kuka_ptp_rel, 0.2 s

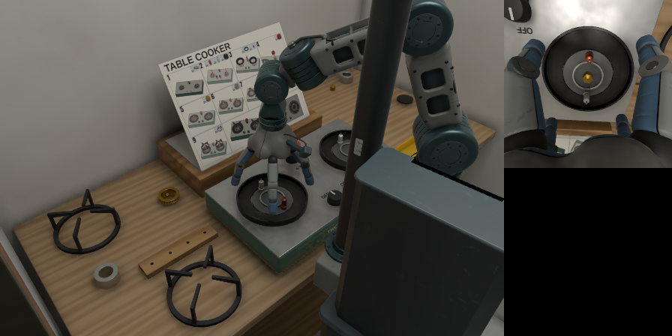R joints -41 -83 15 110 1 55 -8, -9 407 147, 1 0 -100, -65 76 0, 159, tips 0 -90 159, 96 0 156, 0 88 160, -96 0 156. Torso joints 587. Base. Camera -613 -91 832, 56 52 -64, 67 -74 -2

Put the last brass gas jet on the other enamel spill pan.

GRIP(160.4)
